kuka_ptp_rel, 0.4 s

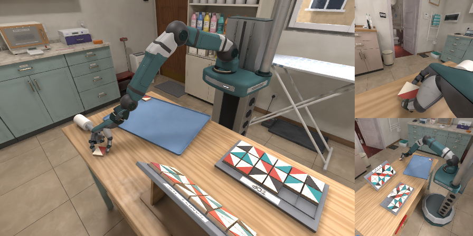R joints 3 64 76 -10 50, 808 -7 17, 38 44 -81, 75 -66 0, 29, tips 16 16 124, 15 76 126, 6 44 67. Torso joints 630. Base. Camera 853 616 554, -48 -66 -58, -80 60 -1

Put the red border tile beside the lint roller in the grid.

PTP_REL {A1 -0.37, A2 0.81, A3 -6.95, A4 12.58, A5 -14.06}
GRIP(28.3)
SET_thumb({thumb_x -0.5, thumb_y -2.6, thumb_z 0.2})
SET_index({index_x -0.3, index_y 2.4, index_z 0.3})
SET_middle({middle_x 0.0, middle_y 0.0, middle_z 2.9})
